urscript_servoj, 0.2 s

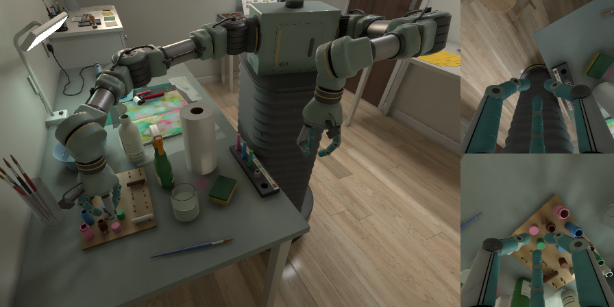R joints 82 67 -89 56 -121 94 -70, 493 -641 92, 6 -6 -100, -86 -52 -2, 28, tips 0 -22 146, 19 11 146, -19 11 146. L joints 104 0 -98 79 -107 103 -27, 485 -83 218, -1 0 -100, 30 -96 0, 28, tips 0 22 147, 19 -11 147, -19 -11 146. Torso joints 324. Base. Camera 970 -395 648, -75 14 -64, 18 98 0
servoj([1.4281, 1.1673, -1.5446, 0.9757, -2.1091, 1.6487, -1.2215]) # right
rq_move(205) # right
set_thumb([0.000, -0.022, 0.146]) # right
set_index([0.019, 0.011, 0.146]) # right
set_middle([-0.019, 0.011, 0.146]) # right
servoj([1.8133, -0.0033, -1.7026, 1.3869, -1.8654, 1.7953, -0.4674]) # left
rq_move(205) # left
set_thumb([0.000, 0.022, 0.147]) # left
set_index([0.019, -0.011, 0.147]) # left
set_middle([-0.019, -0.011, 0.146]) # left
set_torso([0.324])
set_base([0.000, 0.000, 0.0000])

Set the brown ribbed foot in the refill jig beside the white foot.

servoj([1.3617, 1.1382, -1.5206, 0.8231, -2.0599, 1.5730, -1.2380]) # right
set_index([0.019, 0.011, 0.147]) # right
set_middle([-0.019, 0.011, 0.147]) # right
servoj([1.8133, -0.0025, -1.7024, 1.3878, -1.8653, 1.7953, -0.4673]) # left
rq_move(204) # left
set_index([0.018, -0.011, 0.147]) # left
set_base([0.000, 0.000, 0.0004])
